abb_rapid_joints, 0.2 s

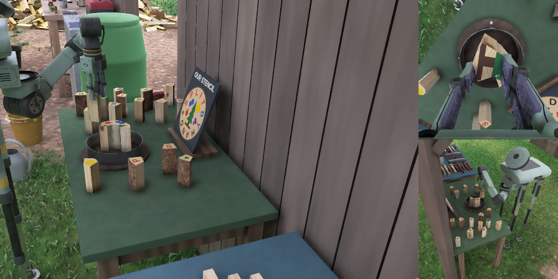R joints -45 111 47 123 47 110 135, 476 -118 251, 0 1 -100, 76 65 0, 37. Torso joints 585. Base. Camera 232 -1570 775, 40 80 -44, 90 -43 4
MoveAbsJ [-44.9,110.9,47.3,123.3,46.6,109.8,134.5], vmax, fine, tool0;
g_MoveTo 37.4;
Set_torso [585.2];
Set_base [0.0,0.0,0.0];

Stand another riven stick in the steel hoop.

MoveAbsJ [-37.6,109.1,48.3,121.5,49.6,111.3,149.0], vmax, fine, tool0;
g_MoveTo 31.2;
Set_base [-0.1,0.0,0.0];
